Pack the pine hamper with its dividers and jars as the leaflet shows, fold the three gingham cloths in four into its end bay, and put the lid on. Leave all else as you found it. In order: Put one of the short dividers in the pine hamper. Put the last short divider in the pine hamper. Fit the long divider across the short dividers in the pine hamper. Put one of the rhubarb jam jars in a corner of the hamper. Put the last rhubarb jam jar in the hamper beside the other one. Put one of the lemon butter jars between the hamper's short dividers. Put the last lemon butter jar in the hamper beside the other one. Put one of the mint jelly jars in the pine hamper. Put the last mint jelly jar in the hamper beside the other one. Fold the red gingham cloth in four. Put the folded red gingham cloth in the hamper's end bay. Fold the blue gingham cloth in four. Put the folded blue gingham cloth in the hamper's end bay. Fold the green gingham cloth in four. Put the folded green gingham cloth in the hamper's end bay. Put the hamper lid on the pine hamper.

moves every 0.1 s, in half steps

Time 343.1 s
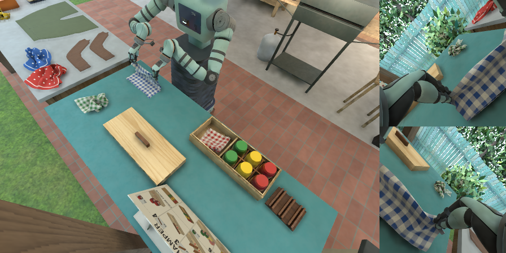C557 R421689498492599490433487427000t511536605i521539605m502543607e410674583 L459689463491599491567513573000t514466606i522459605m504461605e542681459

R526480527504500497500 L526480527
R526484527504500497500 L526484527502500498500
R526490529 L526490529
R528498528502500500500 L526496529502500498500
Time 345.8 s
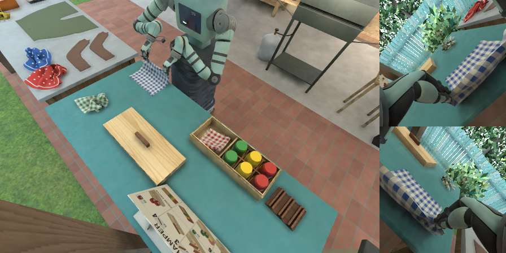C557 R436694515494600493433491427000t511536605i521539605m502543607e415680592 L474694480494600494568509573000t514466606i522459605m504460605e550691469

R488496484 L486496486
R488496484502500498500 L486496486502500498500e490486483
R486496484 L486498484
R486498484502500500500 L485498482502500500500
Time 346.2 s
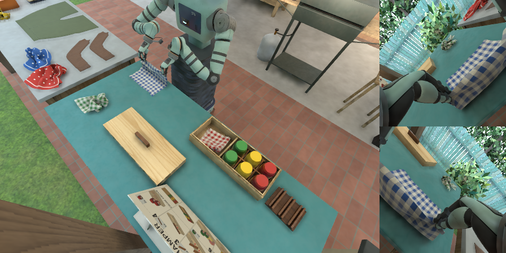C557 R433694511495600495432493427000t511536605i521539605m502543607e414678590 L471695476496600495568506573000t514466606i522459605m504460605e547688466

R486500486502500500500 L486500484502500500500
R486502484 L486502484
R486504484 L486502484
R486504486500500500500 L488504485500500500500
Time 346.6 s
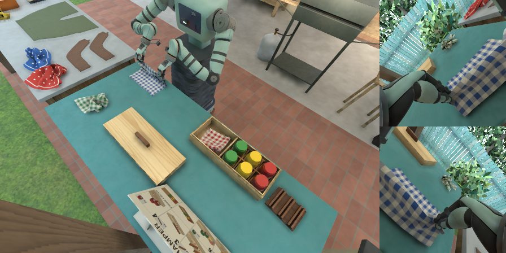C557 R430696507495600496432494427000t511536605i521539605m502543607e413677588 L467696472496600496568505573000t514466606i522459605m504460605e546686464

R488504487 L488504487
R490504489 L490504489
R493502493 L493502493
R497498496 L497500496500500500500
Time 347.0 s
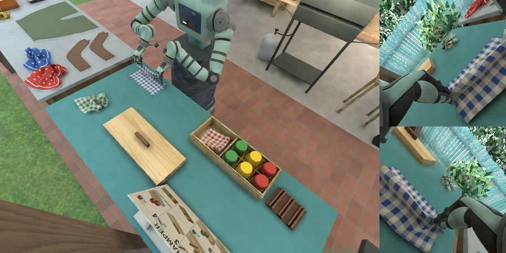C557 R427697504496600496432494427000t511536605i521539605m502543607e412676587 L465697469497600496568505573000t514466606i522459605m504460605e546684462

R500498498
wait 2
R502496502
hold
R500498500 L500498498
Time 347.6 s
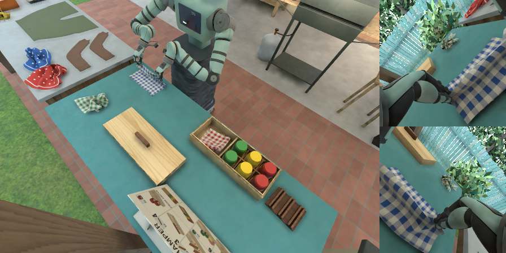C557 R427697504496600496432494427000t511536605i521539605m502543607e412676587 L465697469497600496568505573000t514466606i522459605m504460605e546684462

R498500498 L497500496
R495504495498500502500 L495504495496500503500
R493506491496500503500 L491506491495500505500
R490508489494500503500 L490508489495500505500
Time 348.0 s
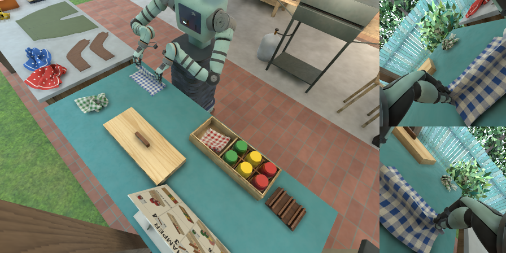C557 R425698503495600495432493427000t511536605i521539605m502543607e412676587 L463699467495600494568508573000t514466606i522459605m504460605e546683461

R488510487495500505500 L488510487495500505500
R490510487495502505500 L488510487495500507500
R490510489493500505500 L490510489495500507500
R491512491493500505500 L493512491495500505500
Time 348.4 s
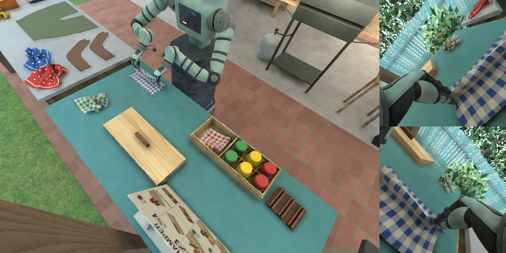C557 R423701499492599491433487427000t511536605i521539605m502543607e413677588 L460701464491599490567513573000t514466606i522459605m504461605e547682460

R493512491495500505500 L493512491495500505500
R493512491495500505500 L493510491495500505500
R493512491495500505500 L493512491495500505500
R493512493497500505500 L493512493497500505500
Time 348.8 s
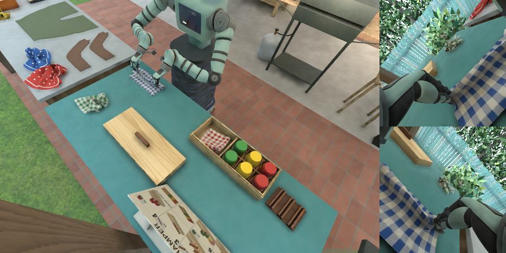C557 R420705497488598487433482428000t511536605i521539605m502543607e413677588 L458705462488598486567518572000t514466606i522459605m504461605e548682459

R495510495e495496497 L495512495
R497510494e495494497 L495512495e499492492
R495510495 L495510495
R497510496 L497508496
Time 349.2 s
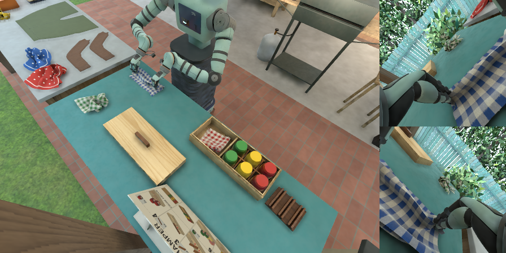C557 R419708495487598486433481428000t511536605i521539605m502543607e413677588 L457708460487598486566519572000t514466606i522459605m504461605e548681458

R500510498502500498500 L500510498502500500500
R500510500 L500510500504500497500
R500508500502500498500 L500510500504500497500
R500508500504500497500 L500508500504500497500
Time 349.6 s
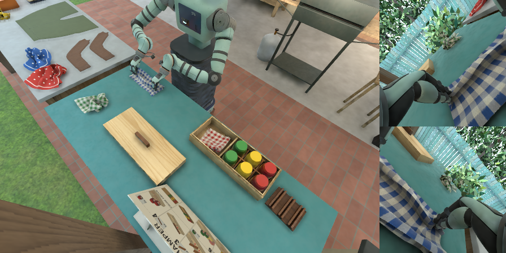C557 R419711495489599487433483428000t511536605i521539605m502543607e413677588 L456711460488599488567517573000t514466606i522459605m504461605e548681458

R500506500504500497500 L500506500
R500504500502500498500 L500502500502500498500
L502500500
R502498502 L502500502
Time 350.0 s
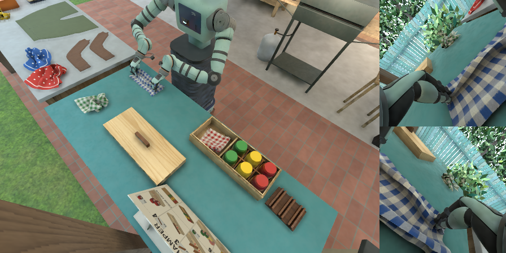C557 R418712495490599489433485428000t511536605i521539605m502543607e413677587 L456712460490599489567515573000t514466606i522459605m504461605e547681458

hold
hold
hold
R502494502 L502494502
R503488504 L504488501
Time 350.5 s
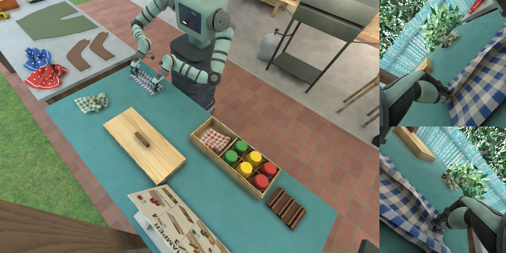C557 R419712495490599489433485428000t511536605i521539605m502543607e413677587 L456712460490599489567515573000t514466606i522459605m504461605e547681458

R505480505 L507480505
R507472507 L507472509
R509466509 L510466511
R512462513502500500500 L512464511e497494494
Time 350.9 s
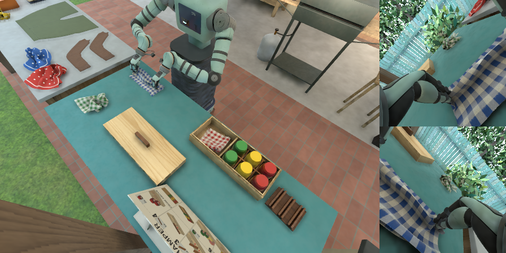C557 R419708496490599489433485428000t511536605i521539605m502543607e413677588 L457708461490599489567515573000t514466606i522459605m504461605e547681459

R514462514 L514464512
R516464516502500500500e494492497 L516464516502502498500
R519466518504500497500 L519464520
R519466520504500497500 L519466522504500497500
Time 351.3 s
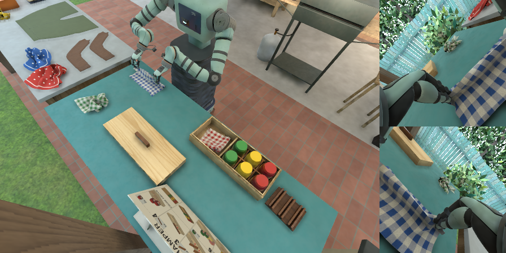C557 R423699500491599491433487427000t511536605i521539605m502543607e412676587 L461700465491599490568514572000t514466606i522459605m504460605e547681459

R521468521504500497500 L521468521503498495500
R523472523 L521470523
R524476525502500498500 L524476525502500498500
R524480527 L524480527
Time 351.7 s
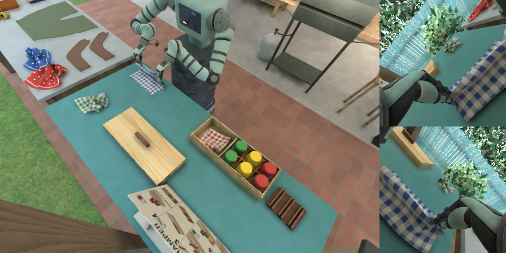C557 R427694505493599492433489427000t511536605i521539605m502543607e412676588 L465694470492599492568511573000t514466606i522459605m504460605e546684462

R526484527 L524486527
R526490525 L526490527e502514516
R523496523 L524496525e506512513
R523502523 L521502523e508512515
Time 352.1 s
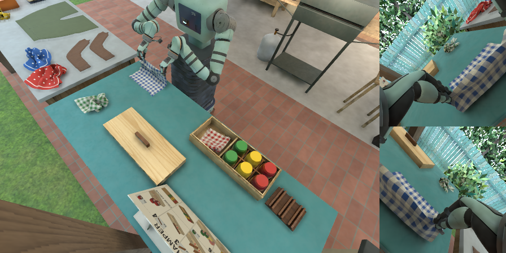C557 R432692510493599492433490427000t511536605i521539605m502543607e414679589 L470692475492599493568511573000t514466606i522459605m504460605e547688466

R521506521 L521506521
R521508521 L521508521
R519508518502500500500 L517508518
R514506514 L514508514
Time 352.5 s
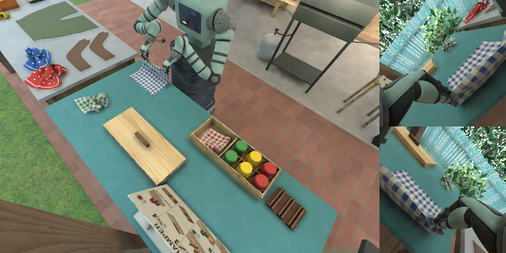C557 R437694515493600493433490427000t511536605i521539605m502543607e416681592 L474694480493599493568510573000t514466606i522459605m504460605e550690469

R509504509e499498506 L509504509
Re494494503
R497496496 L497496496
R491494491498500500500 L493496491498500500500
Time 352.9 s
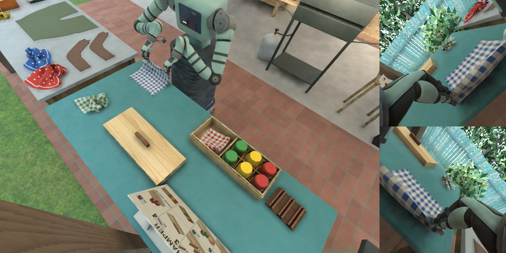C557 R437695515493600493432490427000t511536605i521539605m502543607e416681592 L475695480493599493568510573000t514466606i522459605m504460605e551691469

R488494487496500503500 L488494487
R486494486497500505500 L486494486496500503500
R486496484497500505500 L486496484497500505500
R488498485495500505500 L488498484495500507500
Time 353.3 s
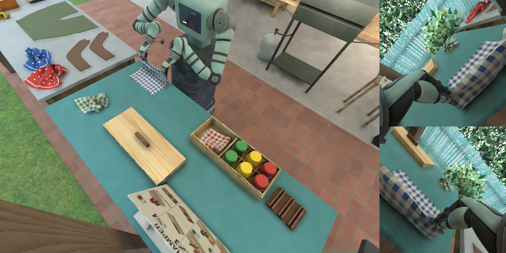C557 R434694512491599491433487427000t511536605i521539605m502543607e415679592 L472694477491599490567513573000t514466606i522459605m504460605e550688466

R488502485493500505500 L488502485493500507500
R488504487493500507500 L488504487493500507500e504480473
R490508489491500509500 L488506489491500509500
R490512489489500510500 L490512489491500509500
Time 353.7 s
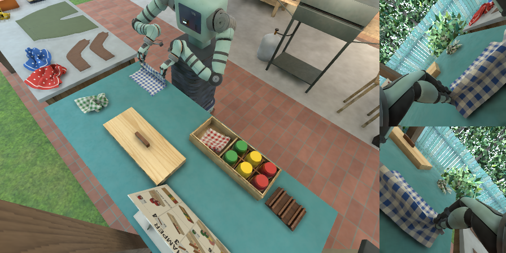C557 R431696509487598486433481428000t511536605i521539605m502543607e413678592 L469696474487598485566520572000t514466606i522459605m504461605e551684461

R490514489489500510500 L493514491489500510500
R493514491487500510500 L493514491487500512500
R495512493487500512500 L493512493489500512500
R495510495489500510500 L495510495491500509500
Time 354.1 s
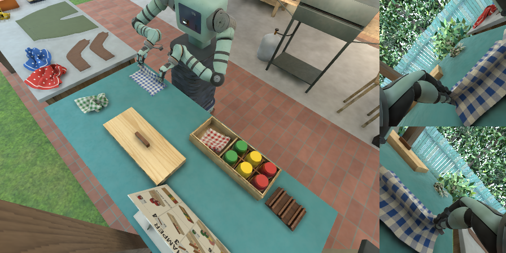C557 R429699506478595477436468430000t511536605i521539605m502543607e413678595 L466699471478595476564532570000t514466606i522459605m504461605e553682459

R498508498493500507500 L497508496493502507500
R500504500495500505500 L500504498495502505500
R500500500
hold
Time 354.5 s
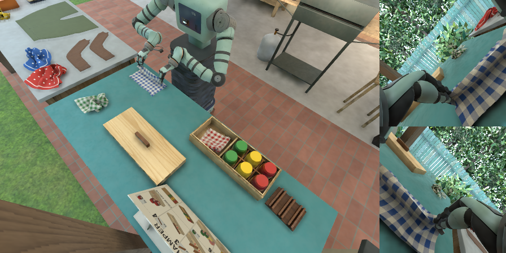C557 R428701505475593473437463432000t511536605i521539605m502543607e413678596 L466701470475593473564537568000t514466606i522459605m504461605e554682458

hold
hold
hold
R502498500 L500500500498498502500
R500502498498500502500 L500502498
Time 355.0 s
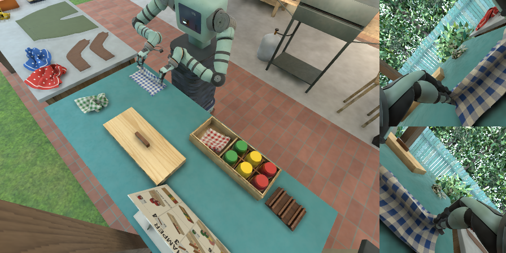C557 R428701505475593473437463432000t511536605i521539605m502543607e413678596 L466701470474593472563538568000t514466606i522459605m504461605e554682458

R497504496495498505500 L497504496497500505500
R495506495493498507500 L495506495493500507500
R495510493493500507500 L493508495491500507500
R493512493491500507500 L493510493491500507500
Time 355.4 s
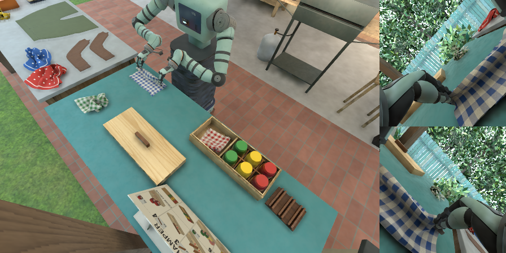C557 R426703503470590468439456434000t511536605i521539605m502543607e413677596 L464703468470590467561544566000t514466606i522459605m504461605e554681458

R493512493491500507500 L493512493493500507500
R495510493493500507500e495496497 L493512493493500507500e497492492
R495510493493500507500 L495510493493500507500
R493510495495500505500 L495510493495500507500
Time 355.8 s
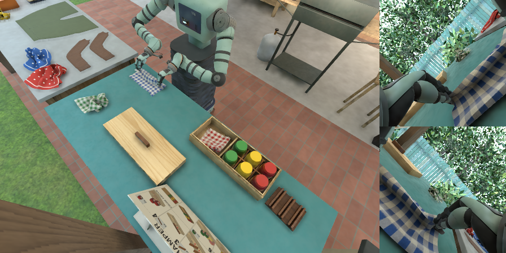C557 R424706501466586463442450436000t511536605i521539605m502543607e413677596 L462706466466586463558551563000t514466606i522459605m504461605e554680457

R495510497496500503500 L495510495497500505500
R497510496496500503500 L497510496
R500510498 L500510498
R500510500 L502510500
